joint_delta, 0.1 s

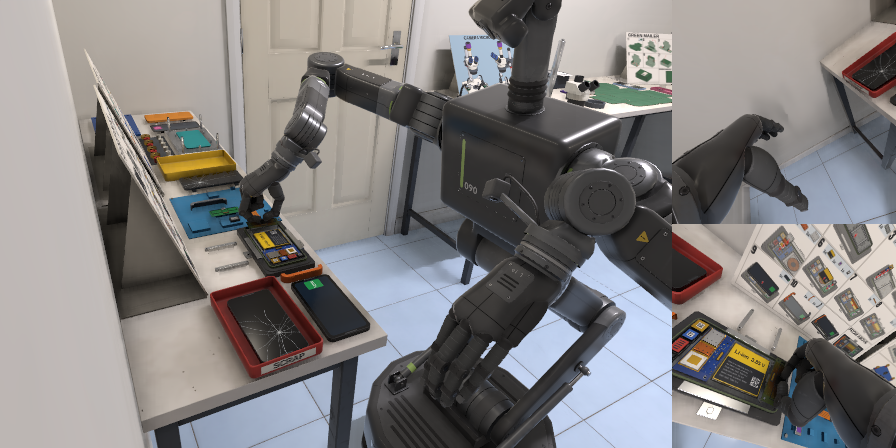R joints 124 72 -120 130 -126 67 -104, 464 -292 830, 0 0 -100, 99 -15 0, 0, tips 17 35 107, 19 55 108, 6 45 63, -10 42 57, -22 42 51. L joints 69 68 -32 127 68 -96 47, 453 301 939, 0 0 -100, -100 0 0, 96, tips 15 12 123, 21 -106 124, 4 -106 125, -13 -107 122, -28 -104 102. Torso joints 171. Base. Camera 815 553 1341, -47 -73 -49, -85 52 6

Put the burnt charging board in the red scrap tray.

Rt501509495i502492496m500500499r500500500l501499500 B500500500
